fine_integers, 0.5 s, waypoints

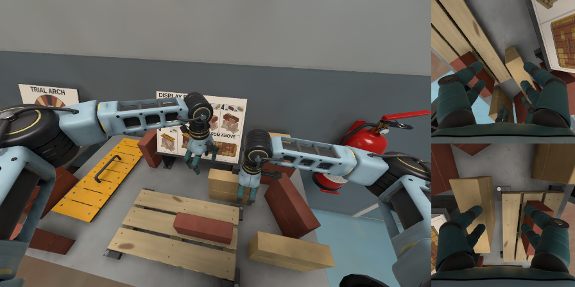R 376 -127 237, 0 1 -100, -97 26 1, 66, tips 19 -42 131, 19 41 131, -19 41 131, -19 -41 131. L 463 21 297, -1 1 -100, 70 -71 -2, 65, tips 19 41 131, 19 -41 131, -19 -41 131, -19 41 131. Base. Camera 135 -6 719, 70 -5 -71, -7 -100 0
37585,-12718,23674,-19158,24889,131,6614,1860,-4151,13116,1857,4083,13087,-1857,4068,13086,-1857,-4112,13100,46292,2062,29655,-28907,-11924,117,6508,1857,4063,13109,1857,-4065,13135,-1857,-4070,13135,-1857,4059,13132,0,0,0

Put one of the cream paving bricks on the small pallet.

51026,-28902,23278,-19150,24943,14,6662,1859,-4210,13069,1857,4110,13085,-1857,4148,13083,-1857,-4077,13101,45299,-10139,22954,-24886,-19198,10,6564,1857,4084,13109,1857,-4104,13135,-1857,-4104,13135,-1857,4093,13132,11,-6,-1
